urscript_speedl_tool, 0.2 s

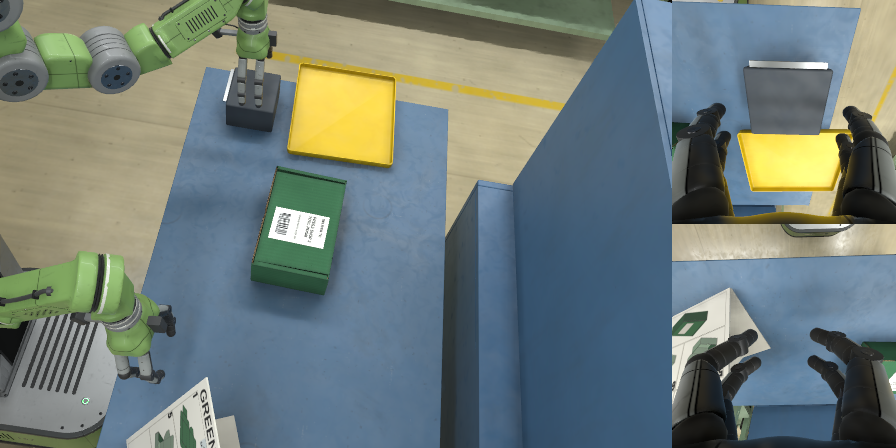R -159 1075 370, 20 98 -2, 11 0 99, 58, tips 18 -37 147, 18 37 146, -18 37 147, -18 -37 147. L -30 1120 1036, 7 100 0, 11 0 99, 126, tips 19 74 147, 18 -74 147, -18 -74 147, -18 74 147. Base. Camera 2064, 12 85 51, 99 -13 0

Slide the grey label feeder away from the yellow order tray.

speedl(in_tool([0.003, 0.000, -0.002, 0.00, 0.00, 0.00]), a=5) # right
rq_move(138) # right
set_thumb([0.000, 0.000, 0.000]) # right
set_index([0.000, 0.000, 0.000]) # right
set_middle([0.000, 0.000, 0.000]) # right
set_ring([0.000, 0.000, 0.000]) # right
speedl(in_tool([0.001, 0.006, 0.043, 0.00, 0.00, 0.00]), a=5) # left
rq_move(0) # left
set_thumb([0.000, 0.000, 0.000]) # left
set_index([0.000, 0.000, 0.000]) # left
set_middle([0.000, 0.000, 0.000]) # left
set_ring([0.000, 0.000, 0.000]) # left
set_base([0.003, 0.000, 0.00])
